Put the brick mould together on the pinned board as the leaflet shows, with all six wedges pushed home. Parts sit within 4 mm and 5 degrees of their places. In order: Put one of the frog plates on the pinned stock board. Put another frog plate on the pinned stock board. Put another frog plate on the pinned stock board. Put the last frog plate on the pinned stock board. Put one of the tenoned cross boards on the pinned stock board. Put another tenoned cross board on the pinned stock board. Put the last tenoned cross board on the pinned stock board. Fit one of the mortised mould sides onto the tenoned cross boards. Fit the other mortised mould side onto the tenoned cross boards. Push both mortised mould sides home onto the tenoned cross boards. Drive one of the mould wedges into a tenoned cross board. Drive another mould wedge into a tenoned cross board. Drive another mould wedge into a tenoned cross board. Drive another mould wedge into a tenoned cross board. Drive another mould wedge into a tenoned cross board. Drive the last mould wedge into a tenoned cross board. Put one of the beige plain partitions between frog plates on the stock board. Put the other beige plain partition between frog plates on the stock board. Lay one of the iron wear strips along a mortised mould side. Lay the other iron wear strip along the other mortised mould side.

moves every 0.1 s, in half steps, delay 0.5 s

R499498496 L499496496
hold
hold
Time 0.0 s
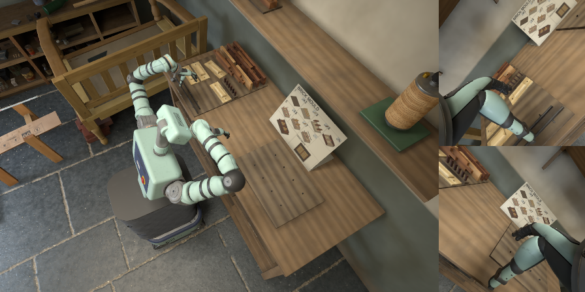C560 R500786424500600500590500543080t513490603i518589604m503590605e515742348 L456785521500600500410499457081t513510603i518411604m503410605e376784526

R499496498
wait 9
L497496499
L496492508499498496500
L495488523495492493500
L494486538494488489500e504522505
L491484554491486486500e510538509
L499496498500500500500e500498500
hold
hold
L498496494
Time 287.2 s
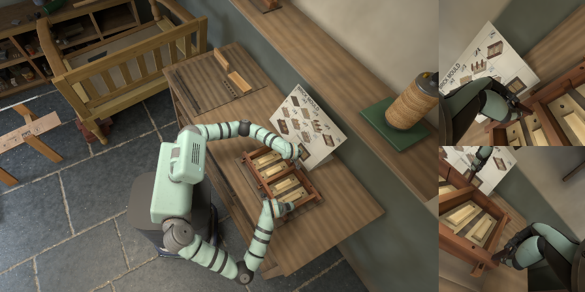C560 R580807337506600503596493527008t512525605i518548606m503544604e525796269 L600808405493600497423493436007t512473605i519451607m503456604e534786441

R490528497501506502500 L550522514501490496500
R496526499 L528528507501494496500
R499518503 L505528502
R497508503 L496518501
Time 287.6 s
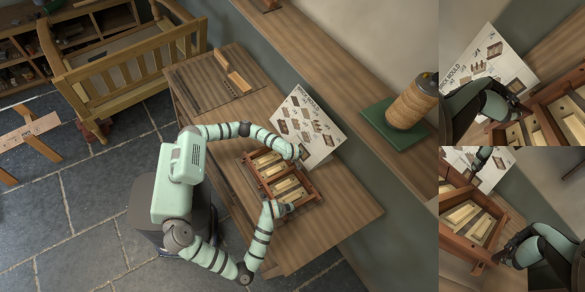C560 R579809337506600503597493525008t512525605i518548606m503544604e524797268 L604808406494600496425493434007t512473605i519451607m503456604e535786438

R496500501
hold
hold
hold
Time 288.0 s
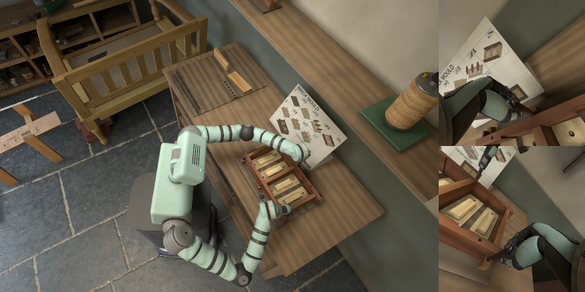C560 R578815337505600503598494521008t512525605i518548606m503544604e522801268 L612814408496600496429495430007t512473605i519451607m503456604e536786435

R501502504 L494502500
R502508506 L492508501501498497500
R499512504499500503500 L494512500
R499512503 L496512499
R498506501500500500500
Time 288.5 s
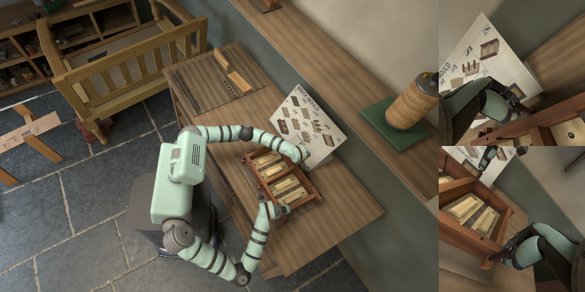C560 R578816337505600503598494521008t512525605i518548606m503544604e522801268 L612816408497600496429495430007t512473605i519451607m503456604e536787435

hold
hold
hold
hold
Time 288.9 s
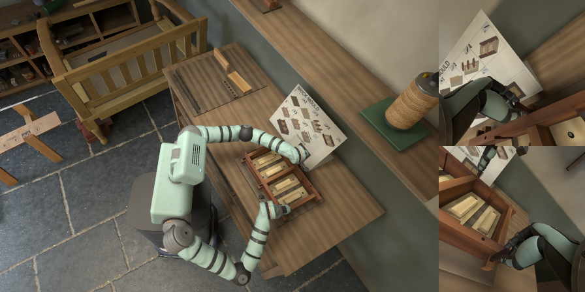C560 R578818338504600503598495521008t512525605i518548606m503544604e522802269 L612819408498600497429496429007t512473605i519451607m503456604e535789435

R497504499 L497504499501500502500
R499512498 L497512499
R500514500501500497500 L496514499
R498512501 L496512499502500499500
Rt501507498
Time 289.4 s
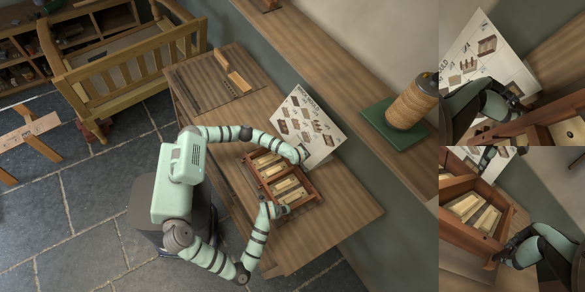C560 R578819338504600503598495521008t512525605i518548606m503544604e522803269 L612819408498600497429496429007t512473605i519451607m503456604e535789435

hold
R498498501
hold
Rt501506499i499495498 Lt502494499i499507498
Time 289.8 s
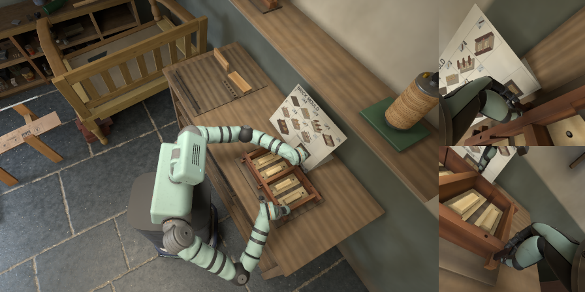C560 R579822338505600503598494521008t512525605i518548606m503544604e520805269 L612822408497600497429496429007t512473605i519451607m503456604e535790435

Rt500502500i500498500 Lt501498500i500502499
Rt500499500i500501500m500501500 Lt500501500i500499500
Rt500499500i500501500m500502500 Lt500501500i500498500m500498500
Rt500498500i500502500m500503500 Lt500502500i500498500m500497500
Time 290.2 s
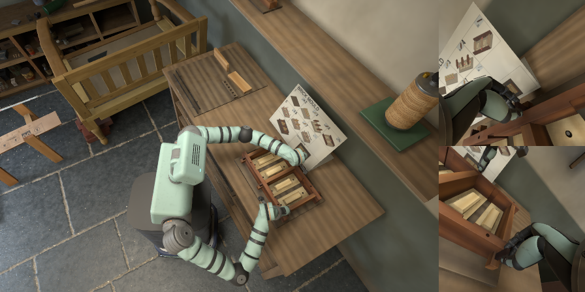C560 R579823338505600503598494521008t512525604i518548606m503544604e520805269 L612823408497600498429497429007t512473605i519451607m503456604e535790435

Rt501497500i500502500m500503500 Lt500502500i500498500m500496500
Rt501495499i500507499m500508500 Lt500505499i500494499m500492500
Rm500509500 Li499494499m500491501
Rt500499500m500508501 Lt501502500m500492501
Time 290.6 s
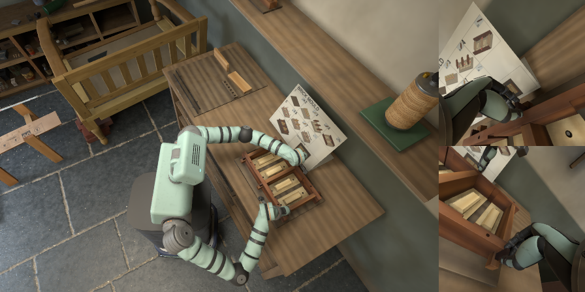C560 R579823338505600503598494521010t512524605i518549606m503545604e520805269 L612823408497600498429497429009t512475605i519449607m503456604e535790435

Rt500502500 Lt501500500i499498500
hold
Li500501500
hold
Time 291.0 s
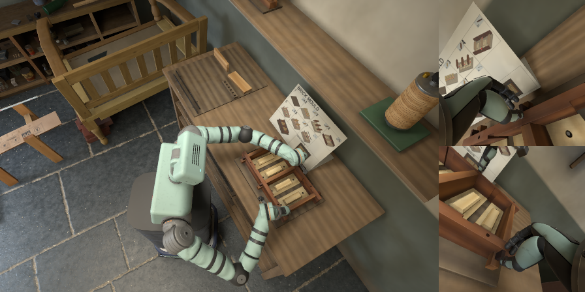C560 R579823338505600503598494521018t512521604i518553606m503550604e520805269 L612823408497600498429497429017t512478605i519446606m503450604e535790435

hold
R483494495498500505500 L505496509501500497500
R469494490495500510500 L514494516502500495500
R471500491496500508500i500499500 L511498513503500497500
R483504495497500503500 L505504507
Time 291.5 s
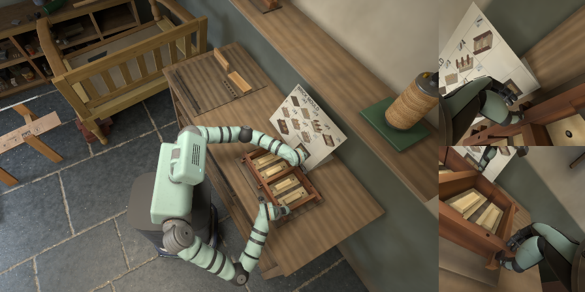C560 R579823338505600503598494521022t512522604i518557605m503556605e520805269 L612823408497600498429497429023t513479604i518443606m503444605e535790435

R493504498499500503500 L499504503
L498500501499500498500
L498496501
Ri500501500
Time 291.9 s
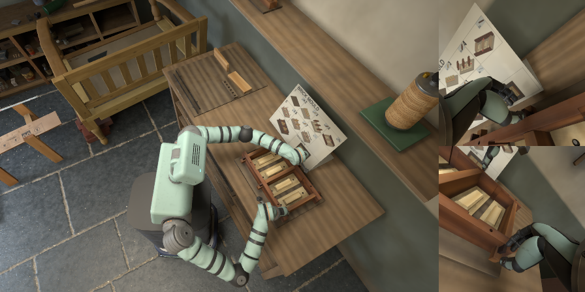C560 R574823336501600501598499521022t512522604i518557605m503556605e520804267 L614823411499600500429499429022t513479604i518443606m503444605e535789435

hold
hold
R499470490 L494476502500502500500t500505500i500495500m500494500
R503446473500498500500 L491456505500504500500t500511500i500489500m500489500
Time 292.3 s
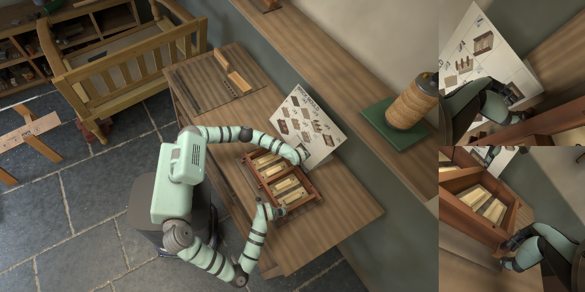C560 R574824336500600501598500521021t512522604i518556605m503556605e520804267 L615824411500600500429500429022t513479604i518443606m503444605e535790435

R508454440500496500500 L481462519500514500500t500516500i500484500m500484500
R507474406500494500500 L470478536500522500500t500518500i500482500m500482500
R494484394500492500500e449498429 L466490542500526500500t500519500i500482500m500481500
R478486395500494500500e439498430 L465496544500528500500t500517499i500486499m500483500
R460488399498494501500e432492428 L465498544500528500500i500490499
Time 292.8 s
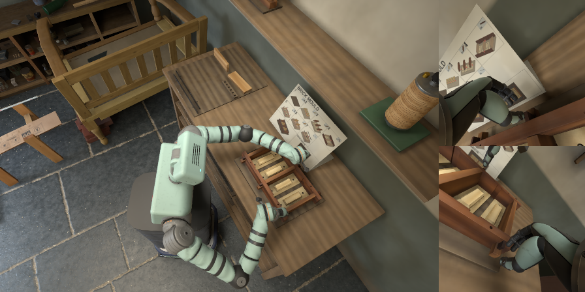C560 R574818333500600501598500522022t512522604i518557605m503556605e521801265 L614819412500600500428500430031t513482604i518439606m503439605e535788436

R450488405498494501500 L466496542500526500500
R443490416498496501500 L471496538501524502500i500497499
R443490429500496500500 L475496532501522502500
R451492445 L480498526500516500500
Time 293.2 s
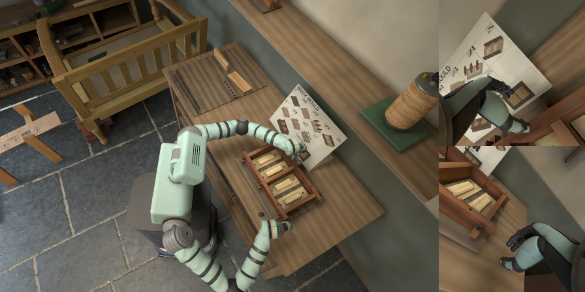C560 R573814312500600501596500527022t512522604i518557605m503556605e510799250 L608817420500600500416500446075t512504605i518417606m503417606e529791451

R465494461 L484498521500512500500
R480496479499500503500 L491498512
L497498503
hold
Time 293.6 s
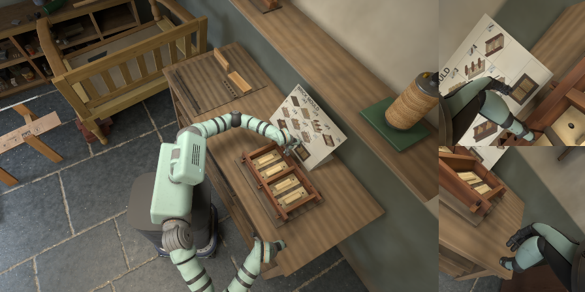C560 R562812293500600501595500531022t512522604i518557605m503556605e492795235 L602817428500600500407500462081t513509604i518414605m503412605e521791462

hold
hold
hold
B497507502
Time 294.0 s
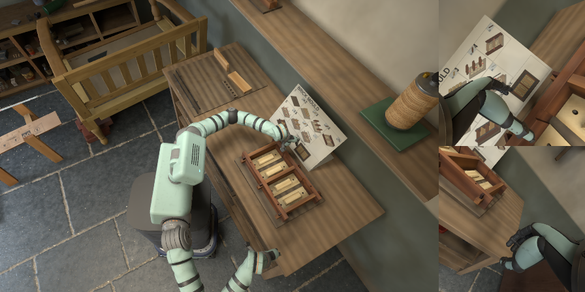C560 R557812288499600500595500531022t512522604i518557605m503556605e485792231 L600817431500600500405500467081t513509604i518414605m503412605e518791466

B492518507
B487530511
B483541515
B479549518
B476554520
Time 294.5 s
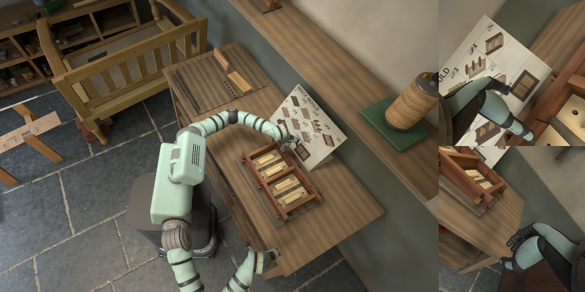C560 R557812288499600501595501531022t512522604i518557605m503556605e485792232 L600817431500600500406500467081t513509604i518414605m503412605e517791467

B475555520
B476554520
B479549519
B482542516
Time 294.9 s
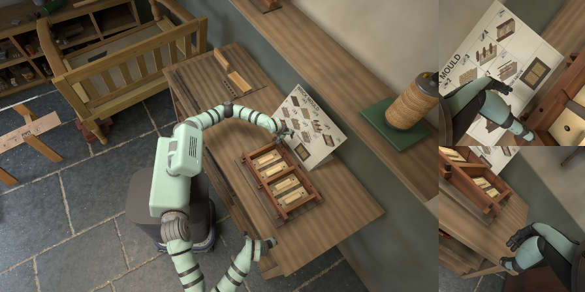C560 R554812307499600501594501535022t512522604i518557605m503556605e484792251 L591817452500600500407500464081t513509604i518414605m503412605e505791487

B486531511
B492519507
R500502489 B497509504
B497509503
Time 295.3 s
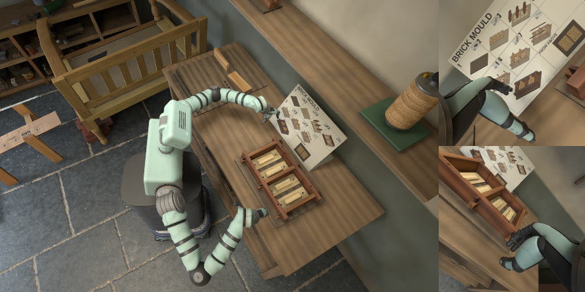C560 R546812339499600500592501540022t512522604i518557605m503556605e480792277 L574817486500600500409500458081t513509604i518414605m503412605e488791514

B495519506
B491532511
B488543515
B485552518
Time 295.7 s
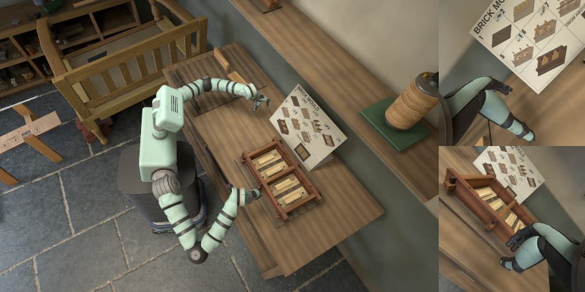C560 R542811355499600500590501543022t512522604i518557605m503556605e478793288 L565817502500600500411500455081t513509604i518414605m503412605e481791525

B484557520
B483558520
B484555519
B485550518
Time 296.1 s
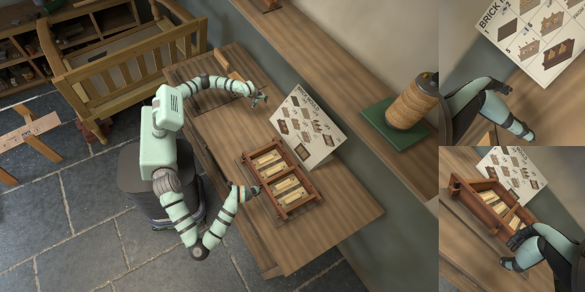C560 R540813366499600501589501545022t512522604i518557605m503556605e478792303 L560817514499600501412500453081t513509604i518414605m503412605e471791540

B488543515
B491533512
B494520507
B498508503
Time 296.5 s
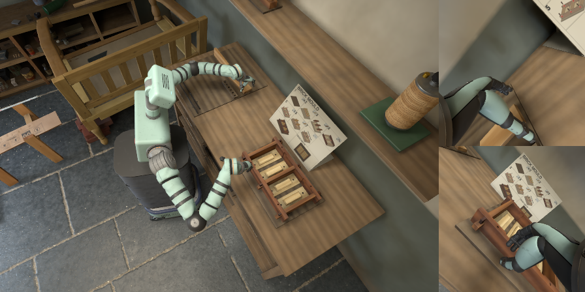C560 R532812399499600500586501551022t512522604i518557605m503556605e473792331 L543817548500600500415500448081t513509604i518414605m503412605e454791567

hold
hold
hold
hold
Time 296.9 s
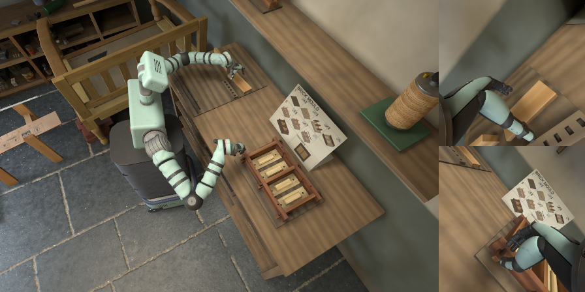C560 R525812421499600500584501554022t512522604i518557605m503556605e470793347 L530817570500600500417500444081t513509604i518414605m503412605e442791582

hold
hold
hold
L503496501
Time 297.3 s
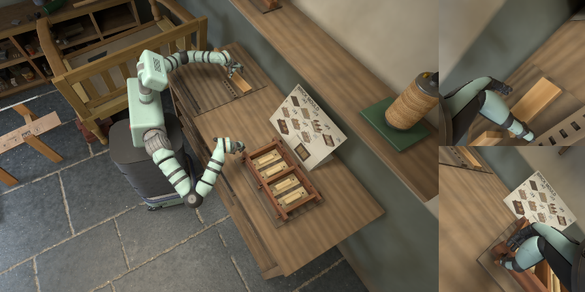C560 R526813420499600500584501554022t512522604i518557605m503556605e471792347 L530817569500600500417500444081t513509604i518414605m503412605e442791582

L514498516
L528502531
L531524534
L528546531
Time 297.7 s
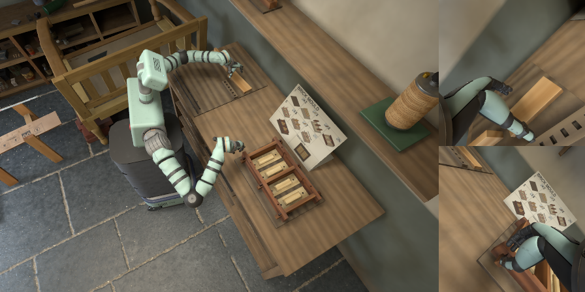C560 R525812421499600500584501554022t512522604i518557605m503556605e471792347 L529817570500600500417500444081t513509604i518414605m503412605e442791583

L517554517
L504554505
L498546501
L496532501
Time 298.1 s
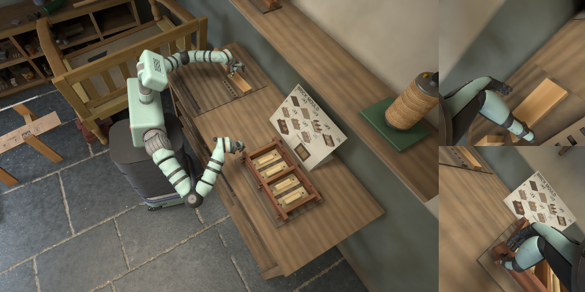C560 R525812421499600500584501554022t512522604i518557605m503556605e471792347 L534818575499600500417500444081t513509604i518414605m503412605e445792581

L496516499
L497504499
hold
hold
